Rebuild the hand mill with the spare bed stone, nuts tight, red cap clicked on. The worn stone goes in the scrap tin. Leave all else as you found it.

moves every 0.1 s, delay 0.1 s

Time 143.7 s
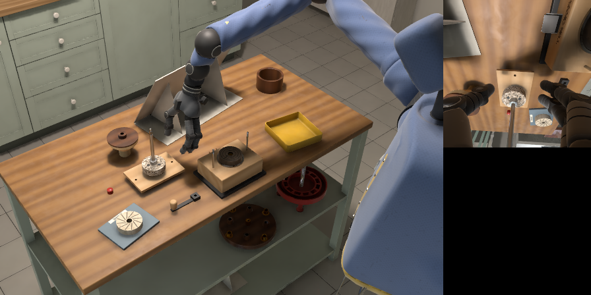C540 R469784602476595482562501422089t500444676i515555678m485555678e583674665

R561487498509500488500e510475496
R561489488509500488500e504477493
R557491479508499488500e498479490
R551493472507499490500e492483488
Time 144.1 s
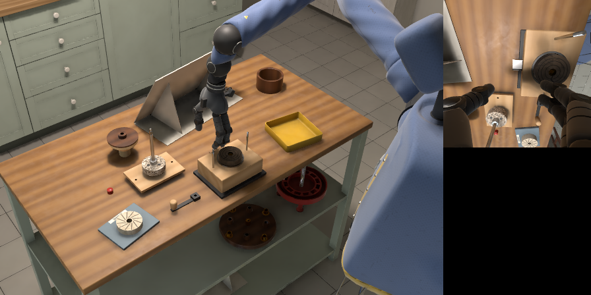C540 R495780601491599494562501422089t500444676i515555678m485555678e590663665

R538496473505500493500e491489490
R525497478503500495500e491493492
R513498487501500496500
hold
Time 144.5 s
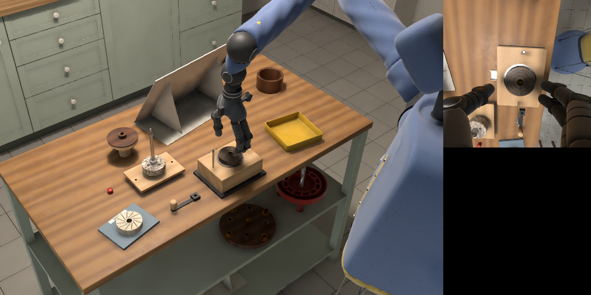C540 R510778592498600500563501422089t500444676i515555678m485555678e588657661

hold
hold
hold
hold
hold
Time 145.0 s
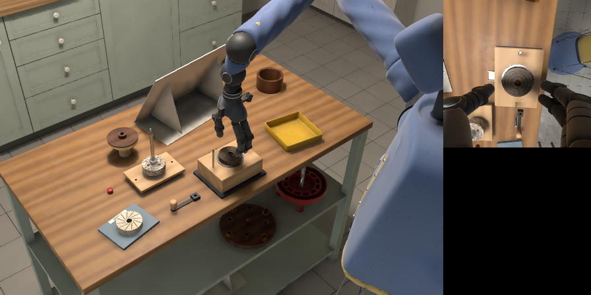C540 R510778592500600500563500422089t500444676i515555678m485555678e587657660

R501499497
hold
R500499498
hold
hold
